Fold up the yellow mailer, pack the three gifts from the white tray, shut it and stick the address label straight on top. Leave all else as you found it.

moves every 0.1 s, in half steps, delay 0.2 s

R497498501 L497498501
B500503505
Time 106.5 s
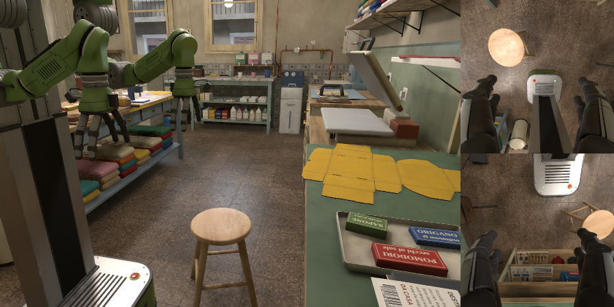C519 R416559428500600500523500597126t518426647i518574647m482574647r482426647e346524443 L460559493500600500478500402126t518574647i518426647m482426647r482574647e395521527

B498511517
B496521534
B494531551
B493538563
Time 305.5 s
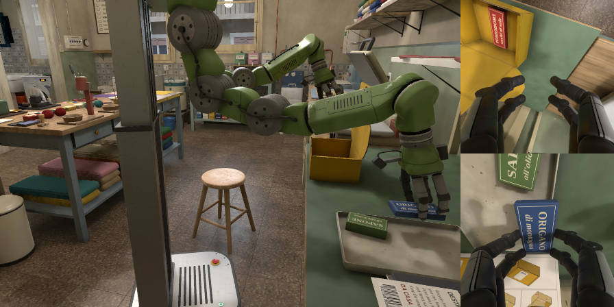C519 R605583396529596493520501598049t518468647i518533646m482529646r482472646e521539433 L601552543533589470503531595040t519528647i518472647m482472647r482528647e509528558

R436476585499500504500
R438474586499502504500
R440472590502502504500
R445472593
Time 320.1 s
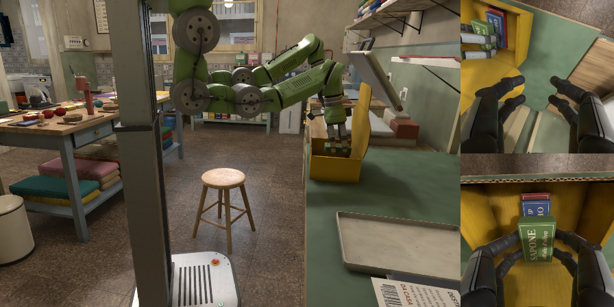C519 R592583490520598495525500597046t518469646i518531646m482532647r482470647e507537470 L600552543534589470503531595040t519528647i518472647m482472647r482528647e509528558

R498526499
R498516499
hold
hold
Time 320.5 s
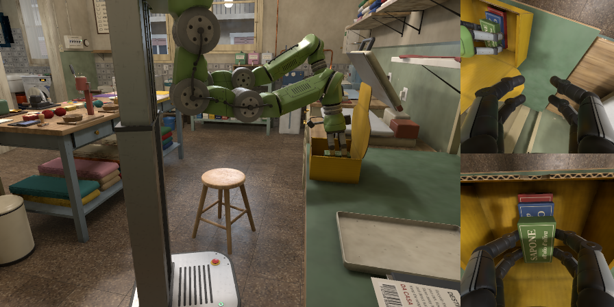C519 R592588490520598495525500597046t518469646i518531646m482532647r482470647e507540469 L601552543533589470503531595040t519528647i518472647m482472647r482528647e509528558

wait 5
Rt500509498i500487497m500487497r500512497
Rt500499500i500499500m500499500r500501500
Ri500501500m500501500r500499500
Rt500499500i500501500m500501500r500499500
Rt500499500i500502500m500502500r500498500
Rt500498500i500502500m500502500r500498500
Rt500492500i500507500m500507500r500493500
Rt500494500i500506500m500505500
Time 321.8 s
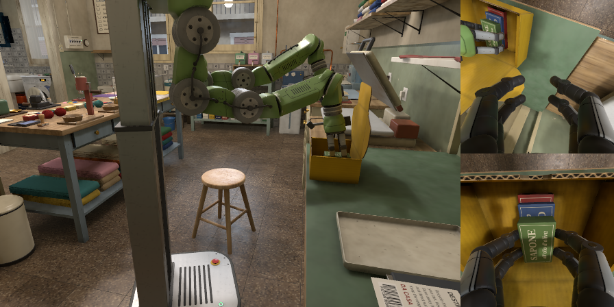C519 R592588490520598495525500597052t518466647i518534647m482535647r482466647e507540469 L601552543533589470503531595040t519528647i518472647m482472647r482528647e509528558

Ri500504500
hold
hold
hold
R497490498
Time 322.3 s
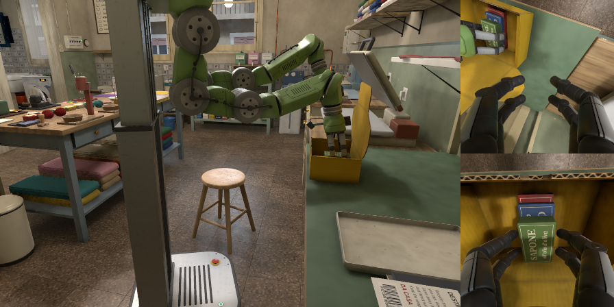C519 R592588490520598495525500597063t518461647i518539647m482539647r482460647e507540469 L601552543533589470503531595040t519528647i518472647m482472647r482528647e509528558

R496474499
R497462501
R497458501
R496452499
R496442499
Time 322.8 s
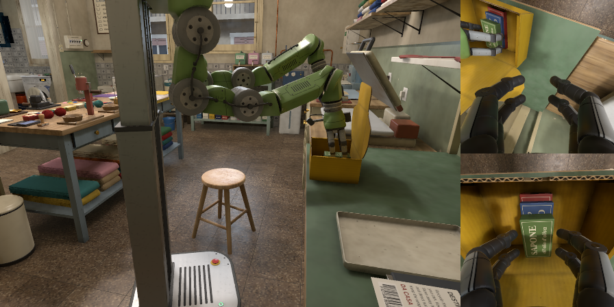C519 R592583490520598495525500597063t518461647i518539647m482539647r482460647e507537469 L601552543533589470503531595040t519528647i518472647m482472647r482528647e509528558

R496434499
R494430501
R494446501
R496470499
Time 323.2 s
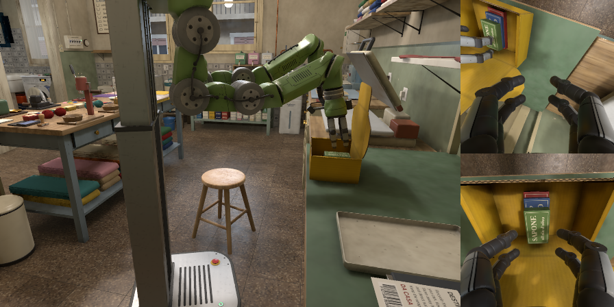C519 R591571490521598495525500597063t518460647i518539647m482539647r482460647e508531470 L601552543533589470503531595040t519528647i518472647m482472647r482528647e509528558

hold
hold
hold
L469498496
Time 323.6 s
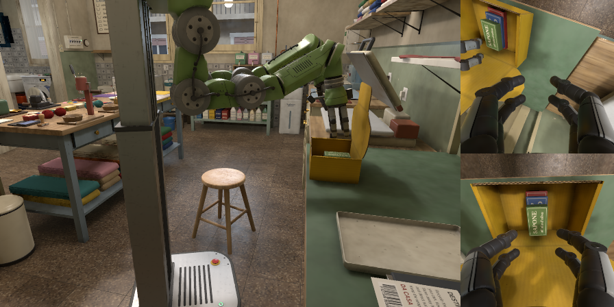C519 R591565490520598495525500597063t518460647i518539647m482539647r482460647e509529470 L601552543533589470503531595040t519528647i518472647m482472647r482528647e509528558

L445498492
L452498492
hold
L496498499
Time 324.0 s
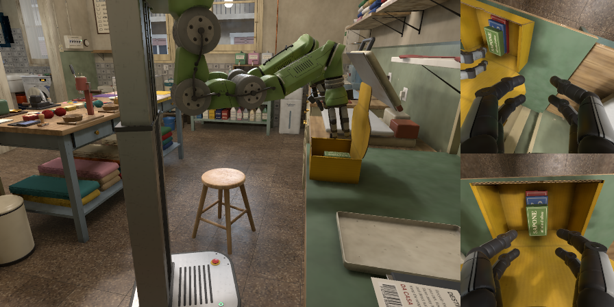C519 R591565490520598495525500597063t518460647i518539647m482539647r482460647e509529470 L593552542534589470503531595040t519528647i518472647m482472647r482528647e503531558

hold
hold
hold
R497492501 L496494499
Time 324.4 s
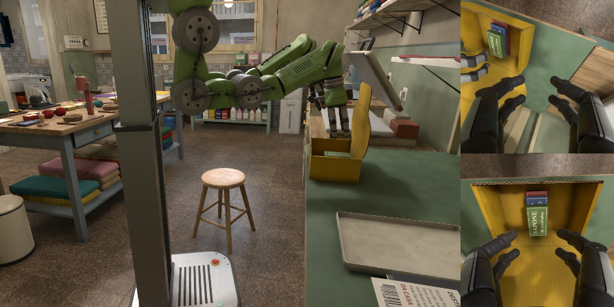C519 R591566490520598495525500597063t518460647i518539647m482539647r482460647e509529470 L593552542533589470503531595040t519528647i518472647m482472647r482528647e503530558

R497480501e503482502 L496480499e503482499
R497464501e503466502 L497464501e503466499
R498452499e503454502 L498450499e504454501
R497448498e503452502 L498448499e504452501
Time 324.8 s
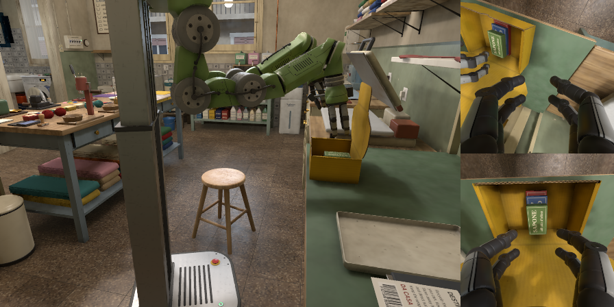C519 R591562490520598495525500597063t518460647i518539647m482539647r482460647e509526470 L593548542534589470503531595040t519528647i518472647m482472647r482528647e503527558

R498450499e503452502 L498450499e503452499
R497460501e502458501 L497462501e500458500
R497478501e502472501 L497478501e500474500
hold
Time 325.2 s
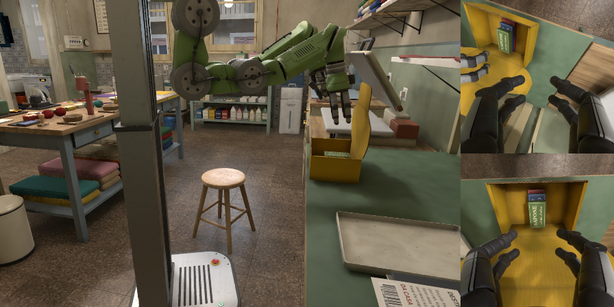C519 R591553490520598495525500597063t518460647i518539647m482539647r482460647e509518470 L593540542533589470503531595040t519528647i518472647m482472647r482528647e503519558

hold
hold
hold
hold
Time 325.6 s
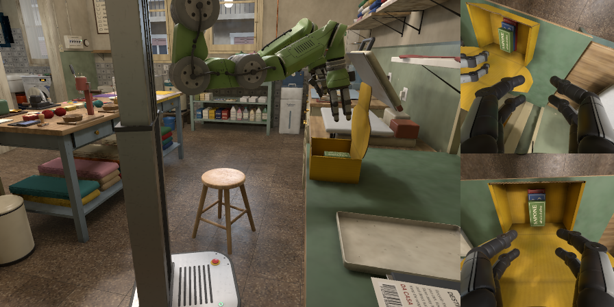C519 R591551490520598495525500597063t518460647i518539647m482539647r482460647e509515470 L593538542533589470503531595040t519528647i518472647m482472647r482528647e503516558

B499504494
B498512481
B496523463
B494533447
B493541436
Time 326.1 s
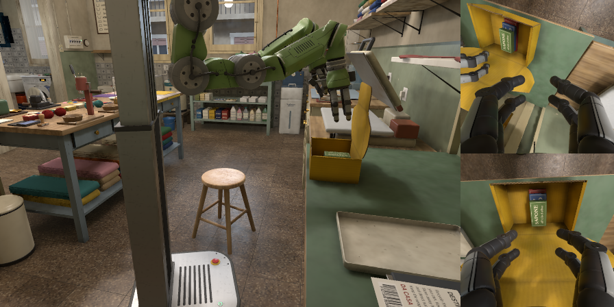C519 R589552488520598495528499596063t518460647i518539647m482539647r482460647e505515471 L594538539532589469506531595040t519528647i518472647m482472647r482528647e504516559

B493546430
B493546429
B493543433
B494536443
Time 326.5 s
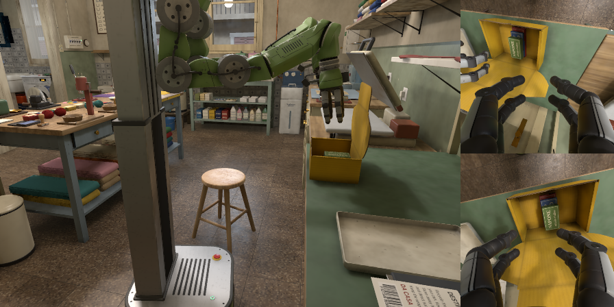C519 R581551480519598491543500590063t518460647i518539647m482539647r482460647e496515476 L593538530527589464521531593040t519528647i518472647m482472647r482528647e507516563

B495528456
B497516473
hold
hold
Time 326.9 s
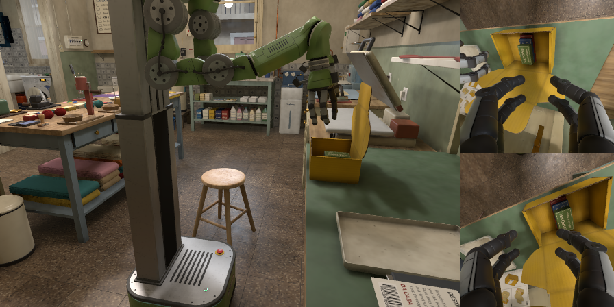C519 R571551474517598488558500582063t518460647i518539647m482539647r482460647e486515484 L591538521520589460537531588040t519528647i518472647m482472647r482528647e513516567

hold
hold
hold
hold
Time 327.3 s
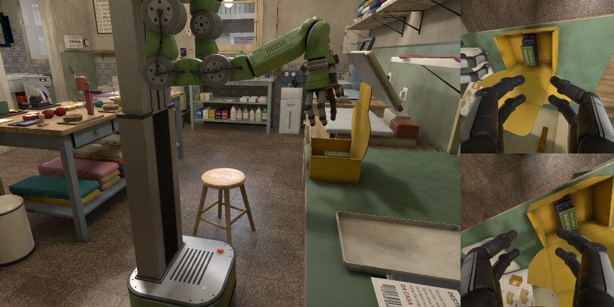C519 R570551472517598488559500581063t518460647i518539647m482539647r482460647e486515484 L591538519520589460537531588040t519528647i518472647m482472647r482528647e513516567

R514468514498490496500t500505500i500496500m500495500r500505500e522496503 L500532507499500509500t500496500i500504500m500504500r500496500e503498499
R532438524497480493500t500510500i500490500m500490500r500510500e536482504 L503566509498500521500t500493498i500509498m500509498r500490497e516508506
R543420529497474493500t500512500i500488500m500488500r500512500e543466507 L505584511498498525500t500498500i500502500m500502500r500497500e524514507
R542422530496474495500t500511500i500488500m500488500r500512500e542462509 L507582512498498525500t500495499i500506499m500506499r500494499e527514503
